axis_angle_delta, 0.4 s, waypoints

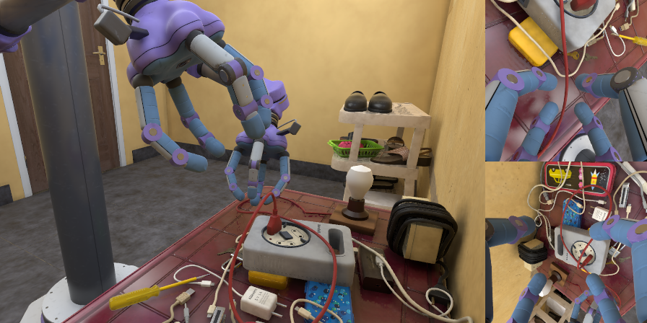R 666 -265 809, 55 10 -83, -70 59 -39, 101, tips 0 -64 179, 53 0 179, 0 56 179, -55 0 179. L 605 -10 616, 8 -63 -78, 18 -76 63, 39, tips 0 30 179, 30 0 179, 0 -29 179, -30 0 178. Camera 831 -609 893, -37 88 -29, 92 39 1

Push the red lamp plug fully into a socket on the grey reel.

right position: 0.0 0.0 0.0; gripper: 8.1; thumb: 0.0 0.8 0.0; index: -0.6 0.0 0.0; middle: 0.0 -0.9 0.0; ring: 0.9 0.0 0.0
left position: -0.4 -0.4 -1.1; rotation: 0.31 -0.64 -0.70 3.6; gripper: 4.0; thumb: 0.0 -0.1 0.0; index: 0.0 0.0 0.0; middle: 0.0 0.0 0.0; ring: 0.0 0.0 0.0
